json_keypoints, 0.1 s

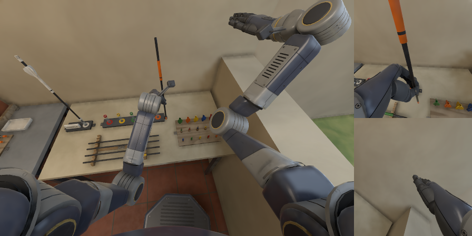R 624 -210 552, 44 17 -88, 83 30 47, 28, tips 55 104 74, 27 141 100, 5 153 102, -18 145 97, -40 123 85. L 579 89 281, 32 -37 -87, -80 -60 -4, 0, tips 15 -39 124, 24 -53 125, 7 -56 125, -10 -40 59, -20 -38 54. Base. Camera 107 2 789, 59 2 -81, 4 -100 0
{"right": {"points": [571.4, -229.4, 657.5, 604.2, -216.9, 540.2, 644.3, -202.3, 562.9], "thumb": [55.3, 103.8, 74.4], "index": [26.6, 140.8, 100.4], "middle": [4.6, 153.3, 102.0], "ring": [-17.5, 145.0, 97.3], "little": [-39.9, 123.1, 85.0]}, "left": {"points": [539.9, 132.9, 385.7, 570.6, 82.7, 280.7, 586.7, 94.7, 281.5], "thumb": [15.1, -39.4, 123.6], "index": [24.1, -53.1, 125.1], "middle": [6.7, -55.9, 125.5], "ring": [-9.5, -39.9, 58.9], "little": [-20.3, -38.3, 54.3]}, "base": [0.0, 0.0, 0.000]}

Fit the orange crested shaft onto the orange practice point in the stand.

{"right": {"points": [571.7, -229.5, 657.3, 604.3, -217.0, 540.0, 644.4, -202.4, 562.7], "index": [27.0, 143.5, 96.9], "middle": [4.8, 153.2, 101.9], "ring": [-17.7, 144.7, 97.5], "little": [-40.4, 122.9, 85.0]}, "left": {"points": [553.2, 175.9, 391.7, 586.6, 129.0, 286.0, 601.8, 142.4, 286.8], "thumb": [16.8, -50.3, 119.7], "index": [22.7, -48.0, 123.2], "middle": [6.2, -50.2, 122.9], "ring": [-9.7, -40.1, 58.7], "little": [-19.6, -38.2, 54.7]}}
